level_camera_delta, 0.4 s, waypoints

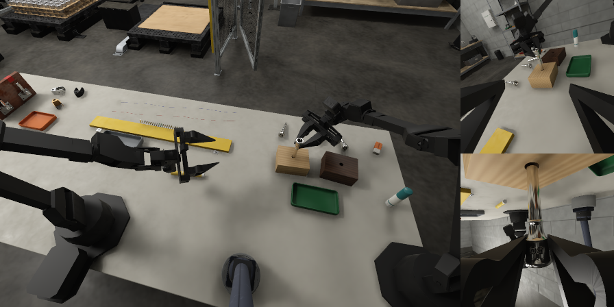R 230 537 453, -82 27 -51, 53 -1 -85, 21. L -50 481 372, 94 21 27, 18 37 -91, 66. Camera 1461, 0 80 61, 100 0 0

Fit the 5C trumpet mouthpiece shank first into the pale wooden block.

R501508500500499500490 L500500500
